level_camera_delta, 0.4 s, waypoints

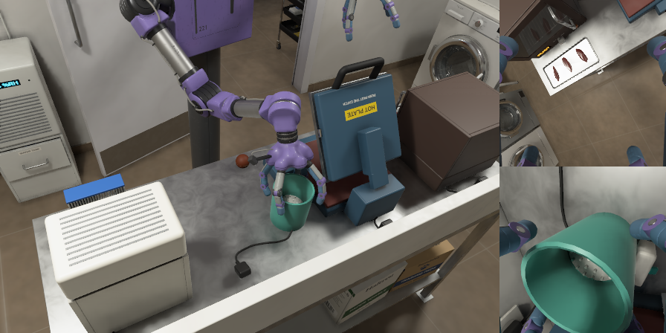R 185 894 739, 19 91 -36, 50 22 83, 148, tips 0 -85 179, 86 0 179, 0 83 179, -83 0 179. L 467 619 1317, 37 90 -23, -75 14 -65, 195, tips 0 110 179, 110 0 179, 0 -110 179, -110 0 179. Camera 1881, 4 72 69, 100 -6 0

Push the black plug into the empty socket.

R500487500500500500498t500502500i497500500m500501500r500499500
